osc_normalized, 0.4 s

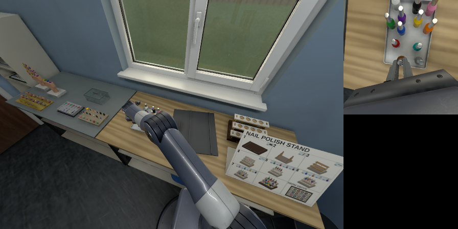R 467 591 101, 32 14 -94, 40 -92 0, 14. Base. Camera 15 182 810, 63 21 -75, 32 -95 0

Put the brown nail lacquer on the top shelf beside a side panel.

[0.129, -0.435, 0.329, 0.006, -0.003, -0.056, 0.84, 0.000, 0.000, 0.000]
